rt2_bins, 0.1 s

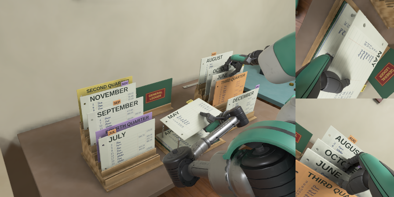R 483 -494 244, 36 -7 -93, 91 -19 37, 11, tips 15 34 124, 23 60 125, 6 60 125, -10 40 66, -22 39 59. L 449 -212 128, 89 -45 -3, -5 -16 99, 0, tips 14 -40 124, 21 -55 125, 3 -50 125, -12 -45 120, -28 -48 109. Base. Camera -27 659 738, 60 -64 -48, -73 -69 2

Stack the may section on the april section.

0 128 128 128 128 128 128 225 128 128 128 128 128 128 128 128 128 128 128 128 128 128 128 127 127 128 128 128 128 255 128 128 128 128 128 128 128 128 128 128 128 128 128 128 128 128 128 128
